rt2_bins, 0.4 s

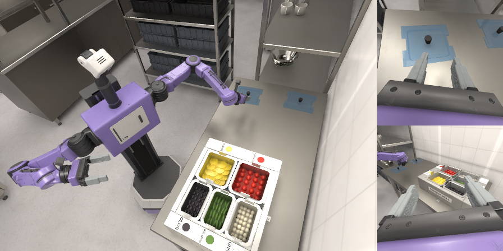R 364 -213 380, 50 85 -16, 86 -48 19, 94. L 365 655 108, -7 80 -59, 100 9 1, 48. Base. Camera 946 -162 1072, -54 34 -77, 67 73 -15

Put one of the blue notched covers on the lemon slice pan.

0 128 128 128 128 128 128 0 103 180 111 128 129 172 124 128 128 128
